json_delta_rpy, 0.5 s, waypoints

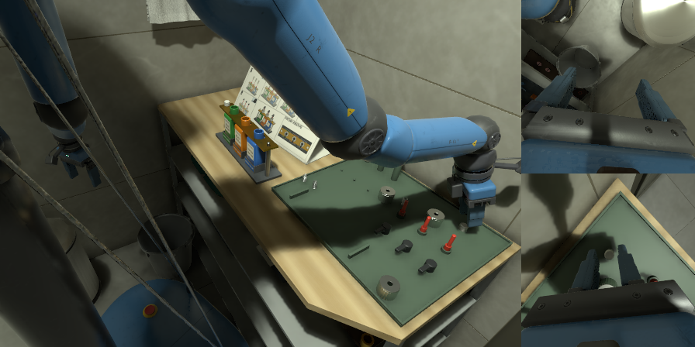R 613 -513 776, 20 -28 -94, -81 -58 0, 32. L 144 510 607, 0 0 -100, -30 95 0, 94. Base. Camera -111 -480 1290, 61 51 -61, 66 -75 2

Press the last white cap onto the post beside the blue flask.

{"right": {"position": {"x": -0.1, "y": 0.1, "z": -30.6}}, "left": {"position": {"x": 0.0, "y": 0.1, "z": 0.0}}}
